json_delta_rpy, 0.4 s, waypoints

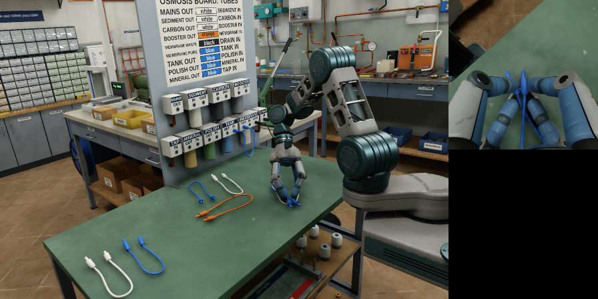R 412 128 37, -41 45 -80, 90 7 -42, 26, tips 0 -23 157, 23 0 157, 0 23 157, -24 0 157. Base. Camera -134 903 538, 69 -64 -34, -70 -71 -8

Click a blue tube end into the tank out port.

{"arm": {"position": {"x": 1.8, "y": -1.5, "z": -10.8}, "rotation": {"roll": -0.3, "pitch": -0.1, "yaw": 0.1}, "grip": 0.08, "thumb": {"thumb_x": 0.0, "thumb_y": 8.2, "thumb_z": 0.4}, "index": {"index_x": -7.3, "index_y": 0.0, "index_z": 0.4}, "middle": {"middle_x": 0.0, "middle_y": -7.1, "middle_z": 0.5}, "ring": {"ring_x": 6.2, "ring_y": 0.0, "ring_z": 0.2}}}
